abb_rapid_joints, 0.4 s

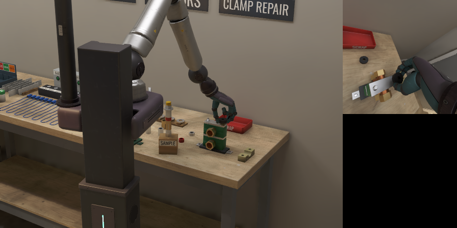R joints 10 51 -14 112 50 -17 -10, 480 -232 142, 0 0 -100, 52 -85 0, 25, tips 15 26 124, 25 67 126, 5 65 125, -10 40 64, -21 39 58. Torso joints 843. Base. Camera -1503 -717 969, 88 31 -37, 34 -94 0
MoveAbsJ [9.9,51.3,-14.4,112.2,50.2,-16.7,-9.8], vmax, fine, tool0;
g_MoveTo 25.3;
Set_thumb [14.6,26.0,124.4];
Set_index [24.6,67.2,125.5];
Set_middle [5.3,65.4,124.9];
Set_ring [-9.5,40.2,63.7];
Set_little [-20.9,39.2,58.0];
Set_torso [843.2];
Set_base [0.0,0.0,0.0];

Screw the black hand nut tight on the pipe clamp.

MoveAbsJ [-0.9,54.5,-23.7,108.6,94.4,-13.7,-33.3], vmax, fine, tool0;
g_MoveTo 10.3;
Set_thumb [18.4,54.4,114.3];
Set_index [21.7,50.7,121.0];
Set_middle [5.5,51.6,120.4];
Set_ring [-9.5,40.1,59.1];
Set_little [-19.9,39.2,54.5];
Set_base [-0.2,-0.1,0.0];
